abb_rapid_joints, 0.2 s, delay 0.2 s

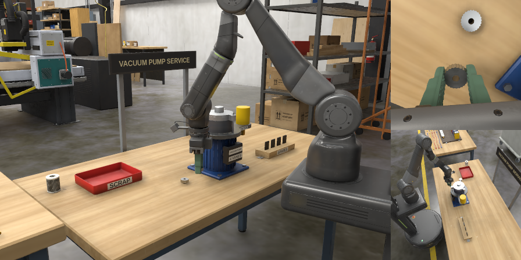R joints -11 50 100 0 31 -10, 495 19 70, -1 0 -100, 35 -94 0, 27. Torso joints 474. Base. Camera -97 1036 514, 50 -83 -25, -86 -51 0
MoveAbsJ [-11.0,49.5,100.4,0.3,30.6,-10.0], vmax, fine, tool0;
g_MoveTo 26.9;
Set_torso [473.7];
Set_base [0.0,0.0,0.0];

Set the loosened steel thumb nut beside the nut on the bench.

MoveAbsJ [-11.4,55.8,99.8,0.2,24.7,-1.0], vmax, fine, tool0;
g_MoveTo 18.7;
Set_base [-0.1,-0.2,0.0];
